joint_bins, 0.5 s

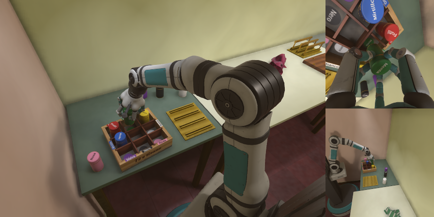R joints 6 10 110 11 39 9, 619 -31 161, 36 8 -93, 86 -41 30, 46, tips 0 -31 146, 29 -10 146, 19 26 146, -18 24 146, -29 -10 146. Torso joints 520. Base. Camera 87 282 786, 49 -50 -71, -70 -71 1

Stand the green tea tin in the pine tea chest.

126 143 129 124 121 131 50 128 128 128 128 128 128 128 128 128 128 128 128 129 127 127 128 128 128 128
